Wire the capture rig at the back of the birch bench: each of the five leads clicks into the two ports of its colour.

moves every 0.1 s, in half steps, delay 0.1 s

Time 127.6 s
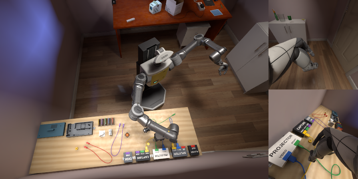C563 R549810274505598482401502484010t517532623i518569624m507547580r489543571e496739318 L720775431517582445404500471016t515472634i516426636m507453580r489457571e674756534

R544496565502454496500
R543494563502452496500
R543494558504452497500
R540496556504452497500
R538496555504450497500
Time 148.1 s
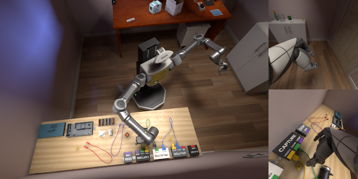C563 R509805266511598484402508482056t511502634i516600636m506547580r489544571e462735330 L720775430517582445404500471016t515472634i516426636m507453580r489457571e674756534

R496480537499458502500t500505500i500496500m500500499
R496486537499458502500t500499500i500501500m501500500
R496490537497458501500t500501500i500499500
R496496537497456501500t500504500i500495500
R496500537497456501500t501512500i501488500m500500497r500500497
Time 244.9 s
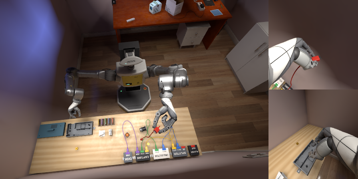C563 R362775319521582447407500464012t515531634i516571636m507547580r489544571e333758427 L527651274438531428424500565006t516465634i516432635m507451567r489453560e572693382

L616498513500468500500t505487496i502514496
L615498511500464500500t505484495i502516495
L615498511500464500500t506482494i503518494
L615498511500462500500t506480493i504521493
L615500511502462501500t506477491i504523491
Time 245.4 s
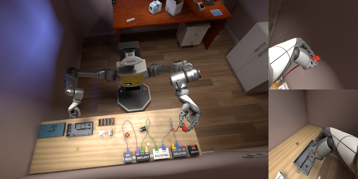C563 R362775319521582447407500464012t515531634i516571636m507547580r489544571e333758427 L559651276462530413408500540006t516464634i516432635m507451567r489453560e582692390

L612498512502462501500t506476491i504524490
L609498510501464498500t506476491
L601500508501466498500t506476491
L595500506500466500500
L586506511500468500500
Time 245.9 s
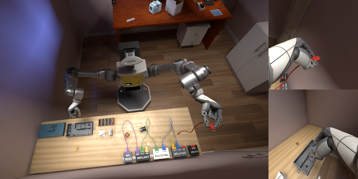C563 R362775319521582447407500464012t515531634i516571636m507547580r489544571e333758427 L589652277492531405400500508005t516464634i517433635m507451567r489453560e583692392

L579518518500472500500
L572546535500480500500
L564578554500490500500t505479493i503520493e589520567
L555602569500496500500t506482494i503517494e605532587
L545612575t505479493i503520493e600544587
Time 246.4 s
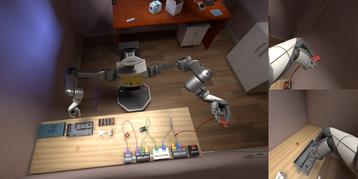C563 R362775319521582447407500464012t515531634i516571636m507547580r489544571e333758427 L607661284509531405400500490005t516464634i517433635m507451567r489453560e593694400

L533616573502500501500t506477491i504522491e589552579
L524616573t506476491i504523491e579556573
L513616571t506476491e566558566
L504616571t506476491e557558559
L497616567504500502500
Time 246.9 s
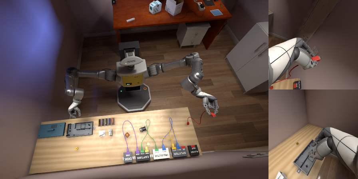C563 R362775319521582447407500464012t515531634i516571636m507547580r489544571e333758427 L616696305510530405401500490005t516464634i517433635m507451567r489453560e617708422

L491618561
L487620552510500503500
L485620544520500504500
L485622535526500503500
L485622528528500504500e505512503
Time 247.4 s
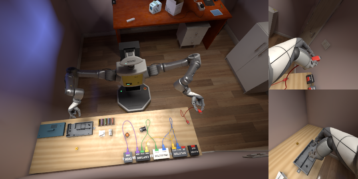C563 R362774319521582447407500464012t515531634i516571636m507547580r489544571e333758427 L613728319510538408401499489005t516464634i517433635m507451567r489453560e628723433

L482624520528500504500
L479622513528500504500
L480624498528500504500
L480624482528500504500e482476438
L482620463525500505500e473472417
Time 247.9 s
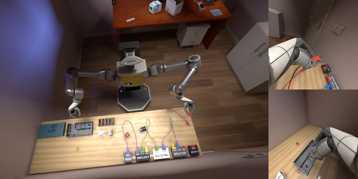C563 R362774319521582447407500464012t515531634i516571636m507547580r489544571e333758427 L609760323509557418401499489005t516464634i517433635m507451567r489453560e628724429

L487614445523500504500e466476399
L494606428521500503500e460488389
L498596412517500502500e457502383
L500588404514500503500e456516385
L501586402514500503500e454526388
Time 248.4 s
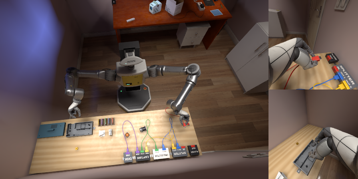C563 R362775319521582447407500464012t515531634i516571636m507547580r489544571e333758427 L606791306508572431401499488005t516464634i517433635m507451567r489453560e619720402

L504586402514500503500e452538392
L502586401514500503500
L502578410511502501500
L503570424506502501500
L504554443
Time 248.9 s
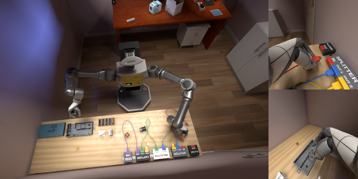C563 R362775319521582447407500464012t515531634i516571636m507547580r489544571e333758427 L606817279506582443401498488005t516464634i517433635m507451567r489453560e606731374

L503542461
L504526477
L502514488
L501506494500500500500t505483494i502516495
Lt505489497i501510497
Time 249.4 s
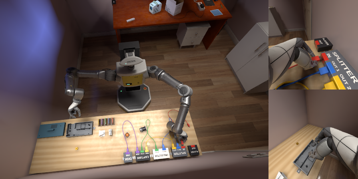C563 R362775319521582447407500464012t515531634i516571636m507547580r489544571e333758428 L606827271505582443401498488005t516464634i517433635m507451567r489453560e602740365

Lt504489497
Lt505490497
Lt505489497
Lt505489497
Lt505489497
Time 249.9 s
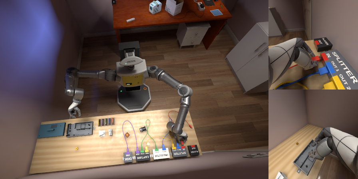C563 R362775319521582447407500464012t515531634i516571636m507547580r489544571e333758428 L606827270505582443401498488006t516464634i516432635m507451567r489453560e601741365

Lt505489497
Lt505489497
Lt505489497
Lt505489497
Lt505489497
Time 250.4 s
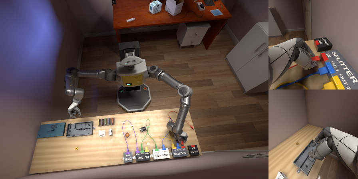C563 R362775319521582447407500464012t515531634i516571636m507547580r489544571e333758428 L606827270505582443401498488006t516464634i516432635m507451567r489453560e601741365

Lt504489497
Lt504489497
Lt504489497
Lt504489497
Lt504489497
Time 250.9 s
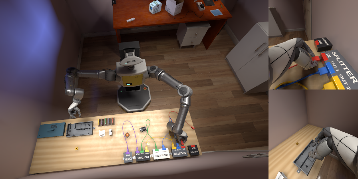C563 R362775319521582447407500464012t515531634i516571636m507547580r489544571e333758428 L606827270505582443401498488006t516464634i516432635m507451567r489453560e601741365

Lt504489497
Lt504489497
Lt504489497
Lt504489497
Lt504489497
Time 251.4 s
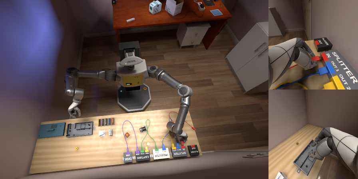C563 R362775319521582447407500464012t515531634i516571636m507547580r489544571e333758428 L606827270505582443401498488006t516465634i516432635m507451567r489453560e601741365

Lt504489497
Lt504489497
Lt504489497
L498498504500502496500t504489497
L492500510501504485500t504489497
L488500509502504480500t504490497i501510497
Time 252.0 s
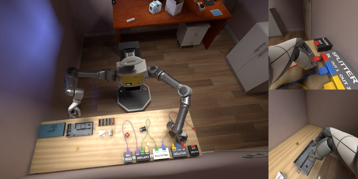C563 R362775319521582447407500464012t515531634i516571636m507547580r489544571e333758428 L606827270506582443401499488006t516465634i516432635m507451567r489453560e601741364

L493500501t504489497i501511497
L499500493t504489497
L503500490t504490497i501510497
L503500490500502500500t504490497
L503502495t504490497
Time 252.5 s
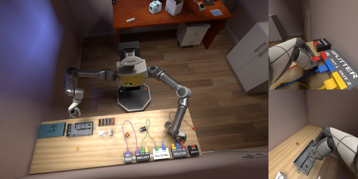C563 R362775319521582447407500464012t515531634i516571636m507547580r489544571e333758428 L605827270512582444401508490006t516464634i516432635m507451567r489453560e598741362

L504502497500500500500t504490497
L504504497t505487496i502512496
L504504497t505484495i502514496
L504500493t505481494i502516495
L502496492t505479493i503518494
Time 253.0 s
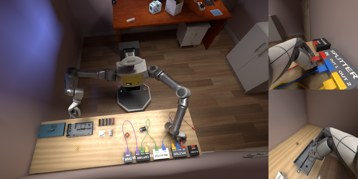C563 R362775319521582447407500464012t515531634i516571636m507547580r489544571e333758427 L605828269512582444401508490006t516465634i517433635m507451567r489453560e598742361

L501498494t505478492i503521492
Lt505477492i504522492
Lt505477492
Lt505477492
hold
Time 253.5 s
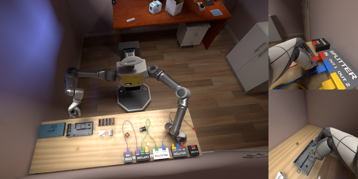C563 R362775319521582447407500464012t515531634i516571636m507547580r489544571e333758427 L605828268512582444401508491005t516464634i517433635m507451567r489453560e597742361

hold
hold
hold
hold
L502500496t506473489i505527489m499500501
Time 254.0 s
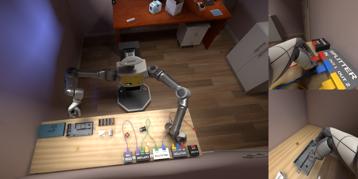C563 R362775319521582447407500464012t515531634i516571636m507547580r489544571e333758427 L605828268512582444401508490005t516464634i517433635m507451567r489453560e597742361

L501500494t507462481i507537481r500500501
L502500492t507461480i508538480
L501500489t508460479i509539479
L503502486t507461480
L504502484
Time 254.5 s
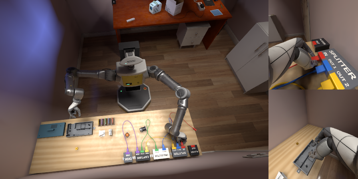C563 R362774320521582447407500464012t515531634i516571636m507547580r489544571e333758427 L605828267512582444401508490004t516463633i516432635m507451568r489453561e597743360

L503502486
L502504483
L504504484t505461480i508540479r500500499
L504504484t505461480
Lt505461480
Lt505461480
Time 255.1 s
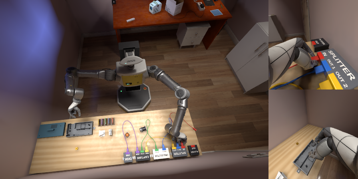C563 R362774320521582447407500464012t515531634i516571636m507547580r489544571e333758427 L605828266512582445401508490004t516463634i517433635m507451568r489453560e596744360

Lt505461480
Lt505461480
L503504486t505464482i508538481
L503502495t503471488i506531487m500500499
L501500503t502479492i504523491
L502498505t501484495i503518494
L500498504t501487496i503515495
L500498504t501489497i502513496
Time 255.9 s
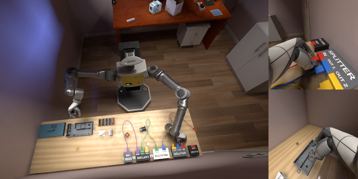C563 R362775319521582447407500464012t515531634i516571636m507547580r489544571e333758427 L605828267512582444401508490005t516463634i516432635m507451567r489453560e597743360

L500498504t501491497i502511497m500500501
L500498504t500492498i501510498
Lt500493498i501509498
Lr500500501
Lt500494498i501509497m500500501
Li501508498m500500502
Lr500501501
L501498503m500500502
Lr500501502
hold
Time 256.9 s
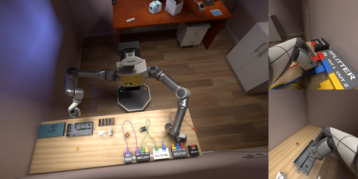C563 R362775319521582447407500464012t515531634i516571636m507547580r489544571e333758428 L605828267512582444401508491006t516465634i516431636m507452569r489454562e597742360

hold
L501498503
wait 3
Lt501495499i501507498
Lt500497499i500503499
L502498505t500500499i500499500
Lt500501500
hold
Lt500501500i500499500
Lt500501500i500498500
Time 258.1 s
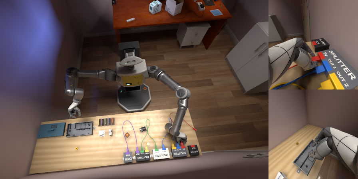C563 R362775319521582447407500464012t515531634i516571636m507547580r489544571e333758428 L605828267512582444401508491009t516466634i516430636m507452570r489455563e597742361

Lt499504500i499496500
Li500497500
Lm500500502r500501504
Lt499503500m500499503
Lm500500502
L500500500m500500502
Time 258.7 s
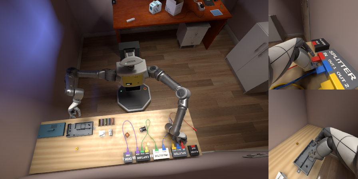C563 R362775319521582447407500464012t515531634i516571636m507547580r489544571e333758428 L605828267512582444401508491014t515469634i517426636m507452572r489456566e597742361

L500494500t499504501r500500501
L499486502m500500502
L499472506m500501501
L499458511m500501501
L499440518t500499500i500501500m500500502r500501501
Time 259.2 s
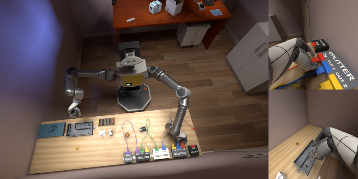C563 R362775319521582447407500464012t515531634i516571636m507547580r489544571e333758428 L605825267512582444401508491017t515472634i517426636m507452574r489456568e598741362

L500430530r500501502
L501434532m500500502r500501503
L499448527m500500502
L500468516m500500502
L501488507m500500502
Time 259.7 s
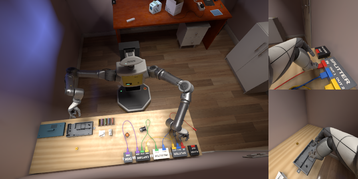C563 R362775319521582447407500464012t515531634i516571636m507547580r489544571e333758428 L605809274512582444401508491015t515472634i517427636m507453577r489457570e602731370

Lm500500502
Lr500500501
Lm500500502
hold
Lt500499500i499502500
L509500509499498502500t501496500i500505500
L521500521500492504500t500496499i500505499
